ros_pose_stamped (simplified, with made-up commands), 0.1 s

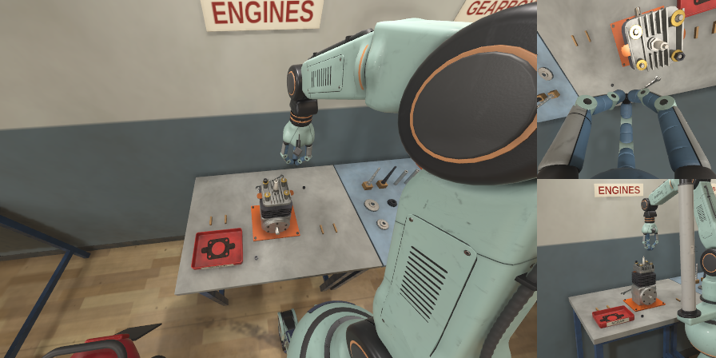R 470 50 321, 0 -1 -100, 72 69 0, 7, tips 0 -11 146, 9 6 146, -12 7 146. Base. Head -8 50. Camera 47 199 744, 64 -9 -76, -14 -99 0
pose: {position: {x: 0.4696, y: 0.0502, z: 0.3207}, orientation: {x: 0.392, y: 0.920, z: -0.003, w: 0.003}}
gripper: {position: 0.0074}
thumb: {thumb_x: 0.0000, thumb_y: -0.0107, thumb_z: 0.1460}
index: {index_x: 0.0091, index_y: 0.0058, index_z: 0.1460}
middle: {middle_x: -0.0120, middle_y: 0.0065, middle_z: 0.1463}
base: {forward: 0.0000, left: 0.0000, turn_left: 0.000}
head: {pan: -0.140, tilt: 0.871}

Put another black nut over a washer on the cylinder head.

pose: {position: {x: 0.4532, y: 0.0778, z: 0.3147}, orientation: {x: 0.396, y: 0.918, z: -0.003, w: -0.001}}
gripper: {position: 0.0000}
thumb: {thumb_x: 0.0000, thumb_y: 0.0016, thumb_z: 0.1397}
index: {index_x: -0.0059, index_y: -0.0034, index_z: 0.1357}
middle: {middle_x: 0.0040, middle_y: -0.0018, middle_z: 0.1367}
base: {forward: -0.0001, left: 0.0000, turn_left: 0.000}
